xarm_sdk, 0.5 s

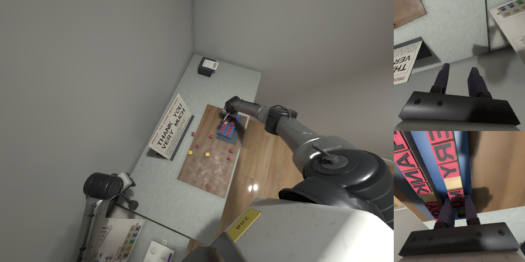R 423 -505 41, 1 -2 -100, 90 43 0, 23. L 400 190 298, 0 0 -100, 0 100 0, 40. Base. Head -40 69. Camera 203 -36 966, 28 -23 -93, -64 -77 0
right.set_servo_cartesian([423.2, -504.6, 41.0, -179.8, 1.1, 115.6])
right.set_gripper_position(205)
left.set_servo_cartesian([399.7, 189.6, 297.5, 179.9, 0.0, -179.9])
left.set_gripper_position(364)
base.move(0.0, 0.0, 0.0)
head.move(-39.8, 68.7)

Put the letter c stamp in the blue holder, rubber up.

right.set_servo_cartesian([423.1, -504.5, 41.4, -179.6, 1.3, 115.6])
right.set_gripper_position(359)
left.set_servo_cartesian([399.7, 189.8, 297.6, 180.0, 0.0, -180.0])
base.move(0.0, 0.1, 0.0)
